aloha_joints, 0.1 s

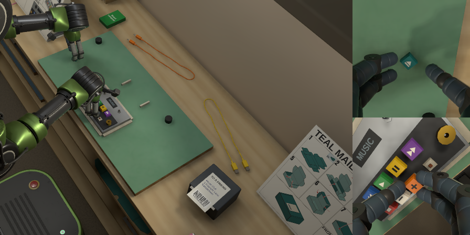R joints -21 -16 101 24 -48 144, 387 -63 66, 2 4 -100, -68 -73 -4, 12, tips 0 -15 146, 12 14 146, -12 13 147. L joints -12 0 84 -40 -90 -82, 456 211 56, 0 0 -100, 11 99 0, 33, tips 0 26 146, 12 -24 147, -12 -24 147. Torso joints 804. Base. Camera -6 -851 1215, 42 42 -80, 80 -60 10
[-0.213, 0.004, 1.467, -0.691, -1.563, -1.425, 0.26, 0.000, 0.026, 0.146, 0.012, -0.024, 0.147, -0.012, -0.024, 0.147, -0.364, -0.276, 1.755, 0.425, -0.841, 2.509, 0.09, 0.000, -0.015, 0.146, 0.012, 0.014, 0.146, -0.012, 0.013, 0.147, 0.804, 0.000, 0.000, 0.000]

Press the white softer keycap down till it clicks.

[-0.213, 0.004, 1.467, -0.691, -1.563, -1.425, 0.26, 0.000, 0.026, 0.146, 0.012, -0.024, 0.147, -0.012, -0.024, 0.147, -0.363, -0.280, 1.765, 0.423, -0.848, 2.511, 0.00, 0.000, -0.011, 0.144, 0.012, 0.011, 0.145, -0.012, 0.009, 0.146, 0.804, 0.000, 0.000, 0.000]
